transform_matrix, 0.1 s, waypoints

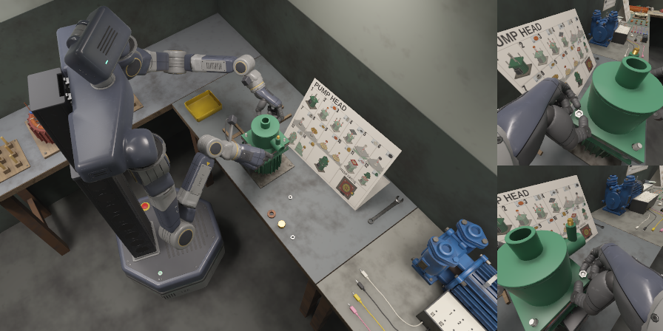R 454 -110 175, 44 43 -79, 71 -70 0, 7, tips 18 32 107, 17 65 110, 6 44 73, -10 40 65, -21 39 59. L 522 -4 174, -29 -55 -78, -88 47 0, 7, tips 20 -31 108, 18 -62 108, 6 -44 75, -10 -40 66, -22 -39 59. Base. Camera 186 -903 1466, 14 50 -86, 95 -31 -3
right matrix: 0.553 0.711 0.435 0.454 0.563 -0.703 0.434 -0.110 0.615 0.005 -0.789 0.175; gripper: 0.007; thumb: 0.018 0.032 0.107; index: 0.017 0.065 0.110; middle: 0.006 0.044 0.073; ring: -0.010 0.040 0.065; little: -0.021 0.039 0.059
left matrix: -0.371 -0.882 -0.292 0.522 -0.690 0.472 -0.549 -0.004 0.622 -0.002 -0.783 0.174; gripper: 0.007; thumb: 0.020 -0.031 0.108; index: 0.018 -0.062 0.108; middle: 0.006 -0.044 0.075; ring: -0.010 -0.040 0.066; little: -0.022 -0.039 0.059
base: 0.000 0.000 0.000

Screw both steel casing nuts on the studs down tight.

right matrix: 0.560 0.704 0.436 0.440 0.558 -0.710 0.429 -0.122 0.612 0.003 -0.791 0.175; thumb: 0.018 0.033 0.106; index: 0.017 0.065 0.109; middle: 0.006 0.044 0.075
left matrix: -0.371 -0.885 -0.282 0.531 -0.696 0.466 -0.546 0.009 0.615 -0.006 -0.789 0.174; gripper: 0.005; thumb: 0.017 -0.032 0.107; middle: 0.006 -0.043 0.074; little: -0.021 -0.039 0.059
base: 0.000 0.000 -0.001
